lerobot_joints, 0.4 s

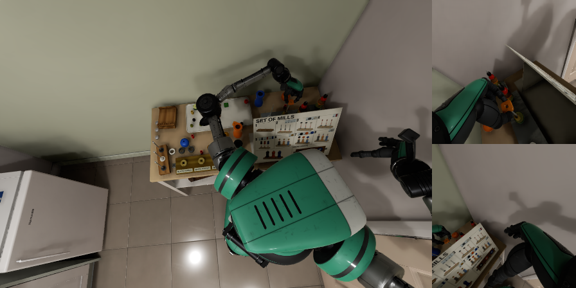R joints 23 133 38 130 130 -65 99, 328 -108 439, 16 52 -84, 87 -47 -13, 96, tips 15 -12 123, 21 106 124, 4 106 125, -13 107 122, -28 104 102. L joints 93 60 -78 92 112 -69 -18, 518 203 204, -17 -13 -98, -63 78 1, 12, tips 15 -28 125, 15 -66 125, 6 -43 68, -10 -41 61, -21 -40 55. Torso joints 277. Base. Camera -104 110 1070, 24 28 -93, 59 -80 -9
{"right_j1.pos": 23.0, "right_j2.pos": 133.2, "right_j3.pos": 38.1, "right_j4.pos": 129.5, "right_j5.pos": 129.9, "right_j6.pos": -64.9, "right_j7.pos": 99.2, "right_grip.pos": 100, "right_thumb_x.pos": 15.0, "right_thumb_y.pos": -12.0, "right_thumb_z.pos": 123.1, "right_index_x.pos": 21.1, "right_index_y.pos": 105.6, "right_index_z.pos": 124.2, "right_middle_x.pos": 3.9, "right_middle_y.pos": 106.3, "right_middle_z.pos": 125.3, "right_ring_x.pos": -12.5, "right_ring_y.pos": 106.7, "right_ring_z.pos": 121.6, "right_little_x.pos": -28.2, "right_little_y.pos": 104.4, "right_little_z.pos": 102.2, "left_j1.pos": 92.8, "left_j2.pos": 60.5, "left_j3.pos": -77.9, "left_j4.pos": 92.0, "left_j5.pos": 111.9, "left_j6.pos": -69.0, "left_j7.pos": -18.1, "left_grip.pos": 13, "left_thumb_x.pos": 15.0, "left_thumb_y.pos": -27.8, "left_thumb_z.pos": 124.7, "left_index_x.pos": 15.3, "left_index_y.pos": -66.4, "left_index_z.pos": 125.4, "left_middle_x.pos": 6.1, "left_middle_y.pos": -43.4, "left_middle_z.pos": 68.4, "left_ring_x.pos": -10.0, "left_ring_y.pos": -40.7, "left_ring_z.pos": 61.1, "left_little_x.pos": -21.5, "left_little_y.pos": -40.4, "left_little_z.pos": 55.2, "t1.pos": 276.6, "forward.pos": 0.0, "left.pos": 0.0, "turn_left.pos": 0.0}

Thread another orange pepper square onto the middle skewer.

{"right_j1.pos": 22.9, "right_j2.pos": 133.3, "right_j3.pos": 38.1, "right_j4.pos": 129.5, "right_j5.pos": 129.9, "right_j6.pos": -64.8, "right_j7.pos": 99.2, "right_grip.pos": 100, "right_thumb_x.pos": 14.9, "right_thumb_y.pos": -12.0, "right_thumb_z.pos": 123.1, "right_index_x.pos": 21.1, "right_index_y.pos": 105.6, "right_index_z.pos": 124.3, "right_middle_x.pos": 3.9, "right_middle_y.pos": 106.3, "right_middle_z.pos": 125.3, "right_ring_x.pos": -12.6, "right_ring_y.pos": 106.7, "right_ring_z.pos": 121.6, "right_little_x.pos": -28.2, "right_little_y.pos": 104.3, "right_little_z.pos": 102.2, "left_j1.pos": 92.4, "left_j2.pos": 60.5, "left_j3.pos": -78.0, "left_j4.pos": 91.9, "left_j5.pos": 111.8, "left_j6.pos": -68.6, "left_j7.pos": -18.4, "left_grip.pos": 0, "left_thumb_x.pos": 15.2, "left_thumb_y.pos": -32.7, "left_thumb_z.pos": 123.8, "left_index_x.pos": 15.8, "left_index_y.pos": -61.9, "left_index_z.pos": 124.6, "left_middle_x.pos": 6.0, "left_middle_y.pos": -43.3, "left_middle_z.pos": 68.6, "left_ring_x.pos": -10.1, "left_ring_y.pos": -40.4, "left_ring_z.pos": 61.5, "left_little_x.pos": -20.6, "left_little_y.pos": -39.6, "left_little_z.pos": 55.7, "t1.pos": 276.5, "forward.pos": 0.0, "left.pos": 0.0, "turn_left.pos": 0.0}
